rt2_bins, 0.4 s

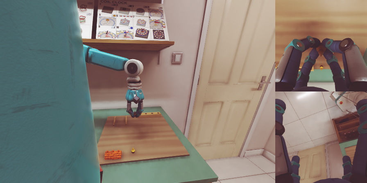R 273 -390 1393, 0 0 -100, 0 100 0, 126, tips 0 -73 123, 72 0 123, 0 72 123, -72 0 123. L 310 424 961, 0 0 -100, -94 -35 0, 9, tips 0 11 123, 11 0 123, 0 -12 123, -11 0 123. Base. Head 60 16. Camera 123 81 1185, 49 83 -27, 86 -51 0

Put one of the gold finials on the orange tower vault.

0 128 128 128 128 128 128 0 128 128 128 128 128 128 128 128 128 128 128 128 66 119 94 128 128 124 255 128 128 128 128 128 128 128 128 128 128 128 128 128 128 128 128 128
